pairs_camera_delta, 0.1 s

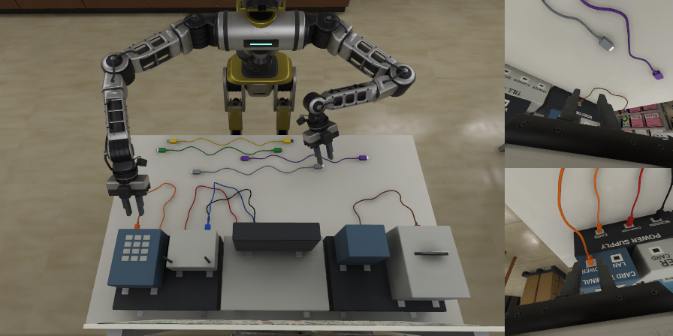R -370 137 939, 1 89 47, 100 -1 0, 28. L 256 -34 1047, 28 82 50, 88 -42 19, 33. Base. Camera 1864, -1 -44 -90

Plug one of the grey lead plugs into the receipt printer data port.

R: position x=+4 y=-54 z=+15 rotation rx=+0.1 ry=-1.4 rz=-3.5 | L: position x=-12 y=-2 z=+19 rotation rx=+0.1 ry=-7.4 rz=-14.8 | base forward=+0 left=+0 turn_left=+0.0
